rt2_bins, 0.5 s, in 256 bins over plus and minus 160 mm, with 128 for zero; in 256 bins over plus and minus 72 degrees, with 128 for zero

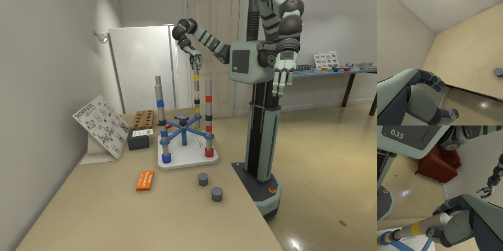R 393 -47 416, -1 -1 -100, -44 90 0, 22, tips 12 22 104, 20 56 105, 5 56 105, -8 37 47. L 398 489 383, 0 0 -100, -76 -65 0, 45, tips 13 -10 104, 20 -69 105, 5 -68 105, -8 -33 55. Base. Camera 881 869 521, -39 -83 -40, -90 44 -5

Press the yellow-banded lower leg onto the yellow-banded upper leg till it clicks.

0 128 127 125 128 128 128 234 128 128 128 128 128 128 128 128 128 128 128 128 128 128 128 128 128 128 112 128 128 128 128 128 128 128 128 128 128 128 128 128 128 128
